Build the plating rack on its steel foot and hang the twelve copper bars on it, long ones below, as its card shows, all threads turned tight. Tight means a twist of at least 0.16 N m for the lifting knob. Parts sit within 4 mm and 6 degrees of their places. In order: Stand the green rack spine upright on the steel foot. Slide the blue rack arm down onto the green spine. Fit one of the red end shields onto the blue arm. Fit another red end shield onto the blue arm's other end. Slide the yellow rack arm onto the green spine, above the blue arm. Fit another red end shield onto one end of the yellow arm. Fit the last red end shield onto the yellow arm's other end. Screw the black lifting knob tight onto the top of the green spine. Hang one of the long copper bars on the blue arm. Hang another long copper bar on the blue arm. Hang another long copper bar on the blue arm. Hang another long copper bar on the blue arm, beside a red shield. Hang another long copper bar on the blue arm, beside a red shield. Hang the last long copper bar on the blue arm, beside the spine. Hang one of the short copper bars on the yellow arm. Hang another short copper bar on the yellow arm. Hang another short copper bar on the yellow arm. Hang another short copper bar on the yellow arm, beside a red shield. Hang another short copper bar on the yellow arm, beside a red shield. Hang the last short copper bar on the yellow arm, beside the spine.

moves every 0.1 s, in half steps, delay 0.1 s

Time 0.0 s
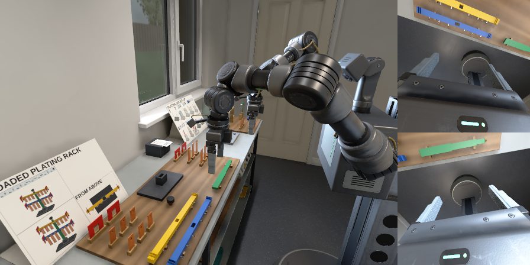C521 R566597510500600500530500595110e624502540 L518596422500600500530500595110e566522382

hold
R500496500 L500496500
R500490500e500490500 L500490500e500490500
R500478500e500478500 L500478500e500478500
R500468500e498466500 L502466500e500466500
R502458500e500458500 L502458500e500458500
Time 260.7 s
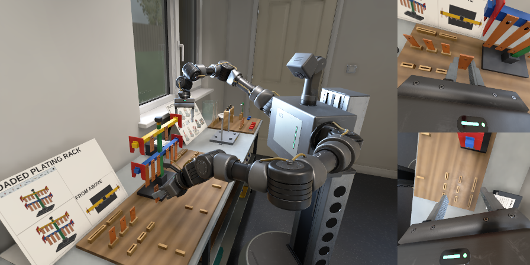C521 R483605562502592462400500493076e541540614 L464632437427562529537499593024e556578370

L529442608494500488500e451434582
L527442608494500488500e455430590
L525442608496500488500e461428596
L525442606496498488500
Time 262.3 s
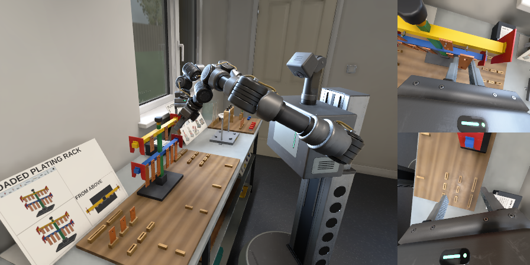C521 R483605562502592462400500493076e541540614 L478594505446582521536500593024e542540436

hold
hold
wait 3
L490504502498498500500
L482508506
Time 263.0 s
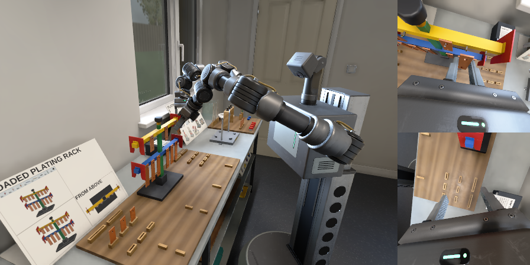C521 R483605562502592462400500493076e541540614 L478594505446582521536500593024e542540437

L480512508
L482512506500498502500
L486510504502498506500
L488506504504500510500
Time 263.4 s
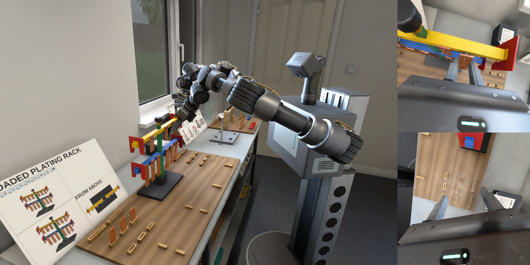C521 R483606562502592462400500493076e541540614 L474596506446582520535500594024e542542440

L488504504506500518500
L488504504510500526500
L490504504512500528500
L492502502512500526500
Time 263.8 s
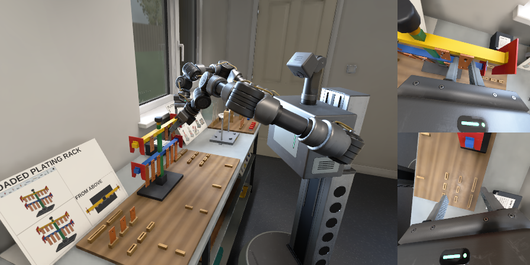C521 R483605562502592462400499493076e541540614 L472597507436573523534501594024e540544436

L494500502508500520500e496508478
L498502502504500514500
hold
L500500500
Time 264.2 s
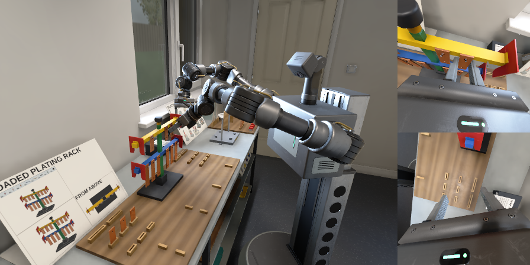C521 R483605562502592462400500493076e541540614 L471598508427563526534500594024e539547431

hold
hold
hold
L500498500500500500510
L500500500500500500507
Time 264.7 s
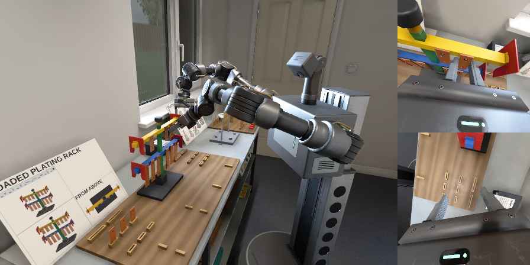C521 R483605562502592462400500493076e541540614 L470598508427563526534500594024e539547431

hold
L502500500
hold
hold
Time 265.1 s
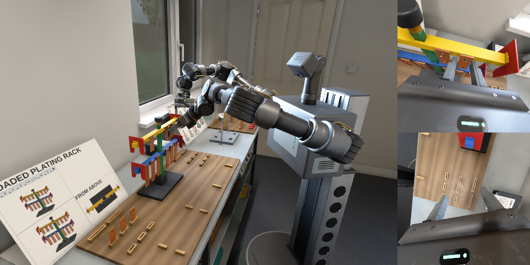C521 R483605562502592462400500493076e541540614 L470598508427563526534500594031e539547431

hold
L500500500
hold
hold
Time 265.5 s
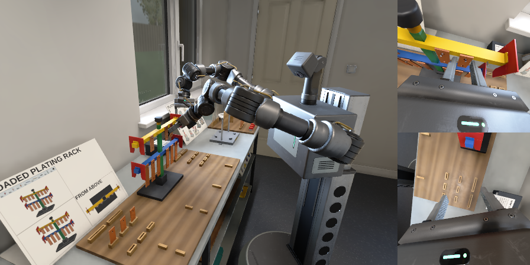C521 R483605562502592462400500493076e541540614 L471597508427563526534500594031e539547431

L512490494
L524482484
L520490454
L505514424500500502500
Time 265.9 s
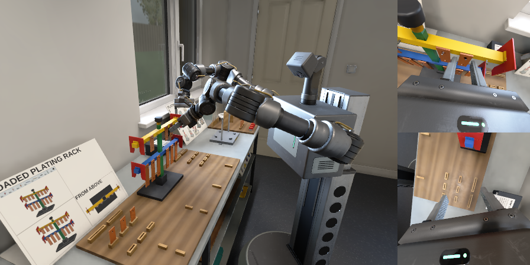C521 R483606562502592462400500493076e541540614 L473596507427563527534500594031e540545430

L485536400502502502500e501528404
L473550394e505538398
L469554394
L469554396
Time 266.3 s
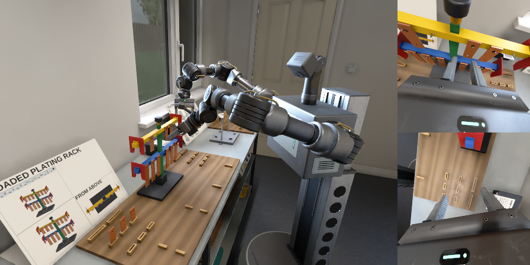C521 R483605562502592462400500493076e541540614 L471601490426562527535500594031e541549413

L469552396500500502500
L469552394e521550412
L467554392502500502500e527548414
L467550394502502502500e529550420
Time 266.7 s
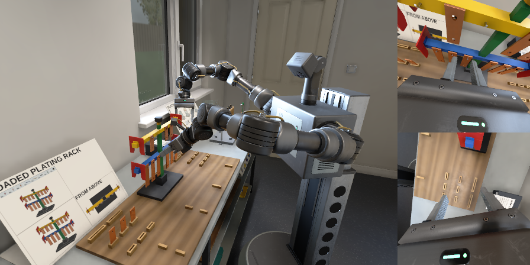C521 R483605562502592462400499493076e541540614 L465611470426562527535500594031e543560395

L467552394e531548428
L467548396500500504500e532548436
L467550396e532544444
L467550396502500502500e532540450
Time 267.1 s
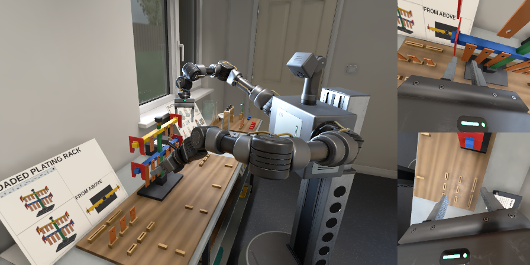C521 R483605562502592462400500493076e541540614 L459621449426560528536500593031e549569381

L467550394502502502500
L465548394
L467548394
L465546394500500502500
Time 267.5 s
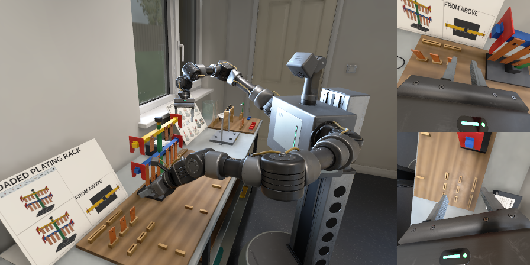C521 R483605562502592462400499493076e541540614 L452631428425559529537500593031e555577372

L467544398e508532486
L467542404502500502500e504530496
L473538416502500502500e498528500
L477532430e500526504
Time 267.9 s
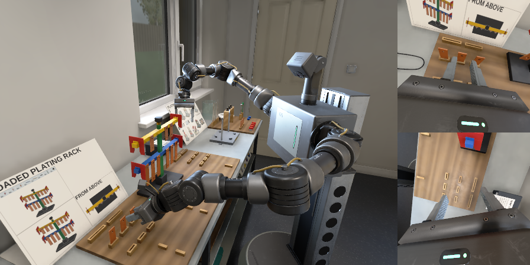C521 R483605562502592462400499493076e541540614 L446640408425558530537500593031e557584370

L484520452500500502500e498514506
L490514468
L496506486
L500504494
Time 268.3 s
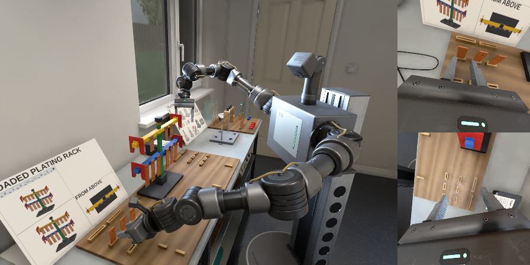C521 R483605562502592462400499493076e541540614 L442645398424557531537500593031e556587371

hold
hold
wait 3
L486510504500500500509
L472520510
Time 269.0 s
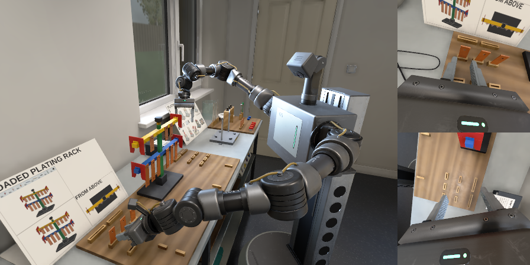C521 R483605562502592462400500493076e541540614 L442646397424558530537500593031e556588371

L458532518
L454534518
L462530516
L474520510500498502500
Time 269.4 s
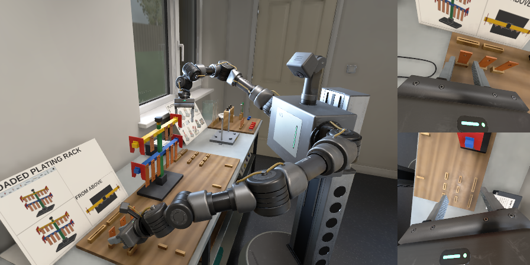C521 R483606562502592462400500493076e541540614 L434651400424558531537500593040e549593380

hold
L496502502
hold
hold
hold
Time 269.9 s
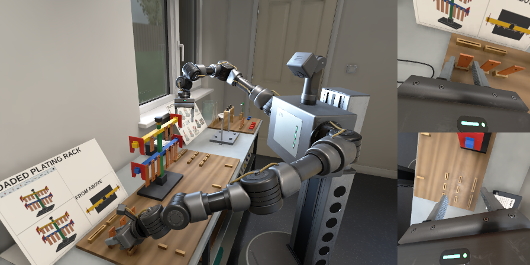C521 R483605562502592462400499493076e541540614 L432653401424557530537500593040e546596385

L500500498500500500460
L500500498
hold
hold
hold
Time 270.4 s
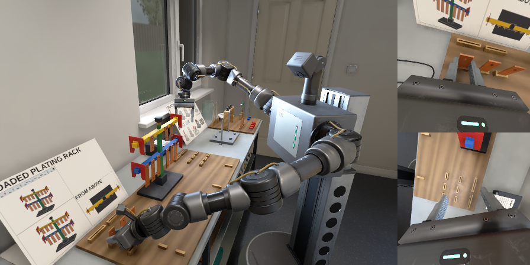C521 R483605562502592462400499493076e541540614 L432653401424557530537500593025e546596385

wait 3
L500484500
L502464502
L508432510498500498500
L516414522498500496500
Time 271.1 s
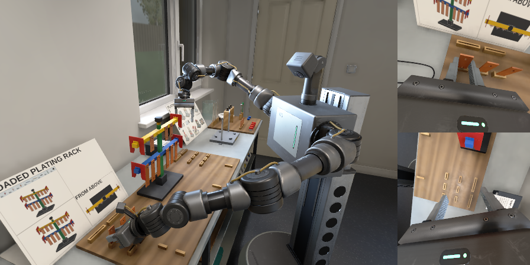C521 R483606562502592462400500493076e541540614 L432651401424557530537500593024e547594384

Re500500500 L532410542498500494500e518422468
L546420560496500490500
L555428570496500488500
L557430574496500486500
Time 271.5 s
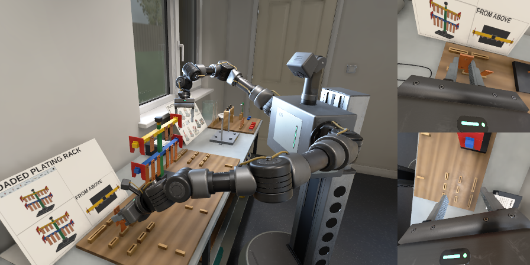C521 R483605562502592462400500493076e541540614 L437635408426560529536500593024e550580378

L557432576496502486500
L555430578494502486500
L553430578494500486500
L551428580496500486500e496430532
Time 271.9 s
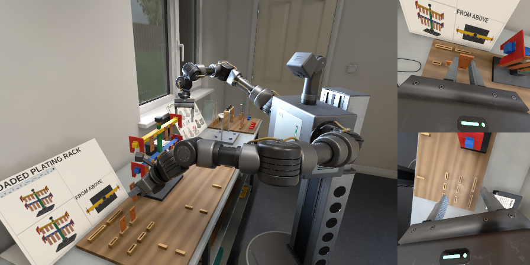C521 R483605562502592462400500493076e541540614 L448621422431567527536500593024e552568377

L549428582496500486500e492428542
L545430582494500486500e488428554
L535430580494498486500
L525434576494498484500
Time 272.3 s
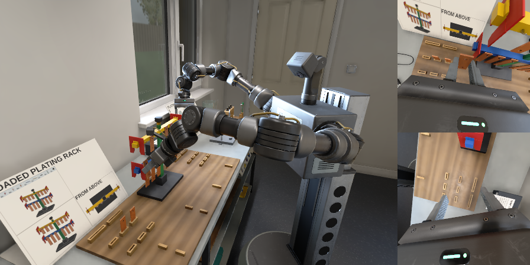C521 R483605562502592462400500493076e541540614 L457607438437574524536500593024e551554385

L513444568496500486500
L502454556496500488500
L494468540498500492500
L492478526498500494500
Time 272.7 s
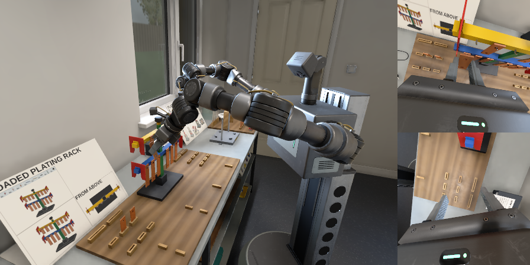C521 R483606562502592462400500493076e541540614 L460596451444580521536500593024e548544399

L494490512
hold
hold
hold
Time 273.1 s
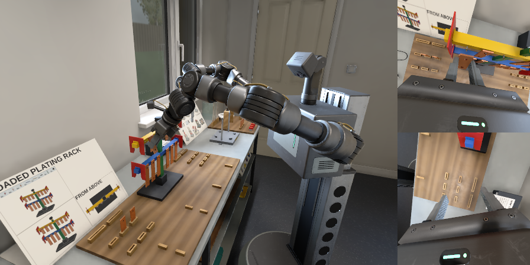C521 R483605562502592462400500493076e541540614 L459593454446582521536500593024e546542405

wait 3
L490504504
L482510506
L478512508
L480512506500498502500
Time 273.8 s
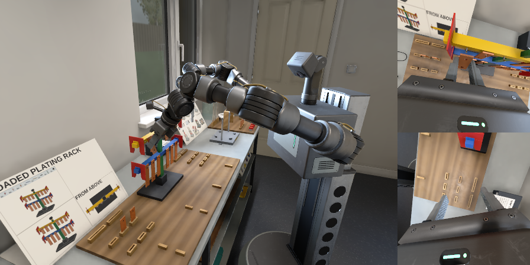C521 R484605562502592462400499493076e541540614 L457594455446582521536500593024e545543407

L486508506500498506500
L488508504504498510500
L490506504508500518500
L488504504510502526500
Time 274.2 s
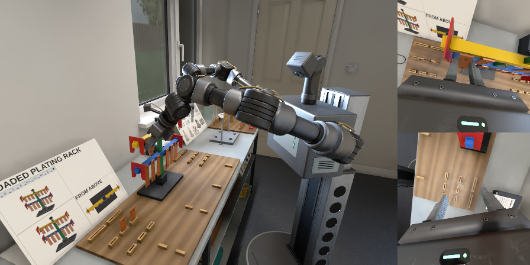C521 R483605562502592462400500493076e541540614 L454596456444580520535500594024e544545407

L490504502510500528500e512524444
L492502502510500526500
L496500504508500520500
L496500502506500514500
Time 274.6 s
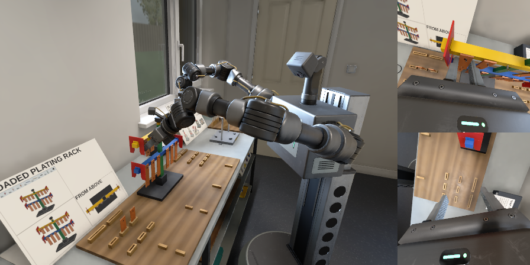C521 R483605562502592462400500493076e541540614 L452597457431568525535500594024e545550398

hold
hold
hold
L502500502500500500510
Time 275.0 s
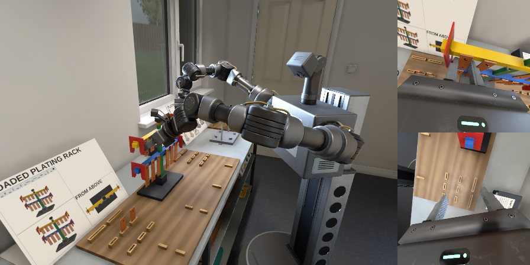C521 R483605562502592462400500493076e541540614 L451597457427563527535500594024e546552395

L502500500500500500507
hold
hold
hold
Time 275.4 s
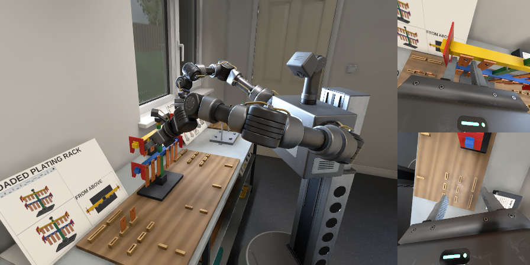C521 R483605562502592462400500493076e541540614 L451597457427563527535500594031e546552395

hold
hold
hold
L512490496
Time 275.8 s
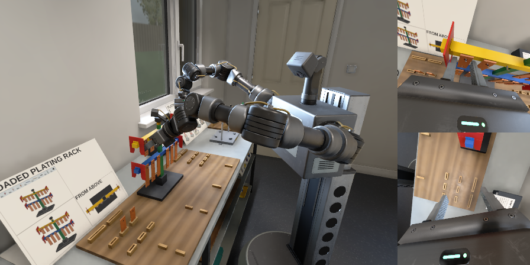C521 R483605562502592462400500493076e541540614 L451597457427563527535500594031e546552395

L524484488
L530504470500502502500
L526538456
L514576442502500502500
